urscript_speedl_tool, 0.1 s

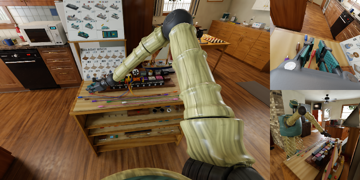R -348 538 665, -86 49 16, 11 -13 98, 17. Base. Head -29 39. Camera 620, 0 64 77, 100 0 0

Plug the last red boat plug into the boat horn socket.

speedl(in_tool([-0.051, 0.023, 0.027, -0.25, 0.27, 0.46]), a=5)
rq_move(216)
set_base([0.000, 0.000, 0.00])
set_head([0.00, 0.00])
